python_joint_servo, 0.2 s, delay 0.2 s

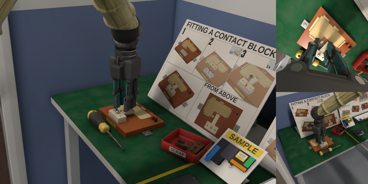R joints 145 8 17 98 -21 -52 19, 766 -140 60, 0 -1 -100, 8 -100 1, 26. Torso joints 407. Base. Camera 48 -749 529, 72 56 -42, 63 -78 4
arm.servo_j([2.536, 0.139, 0.300, 1.707, -0.369, -0.907, 0.330])
arm.gripper.move(0.026)
torso.move(0.407)
base.move(0.000, 0.000, 0.000)

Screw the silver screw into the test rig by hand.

arm.servo_j([2.492, 0.279, 0.479, 1.751, -0.615, -0.971, -0.315])
arm.gripper.move(0.025)
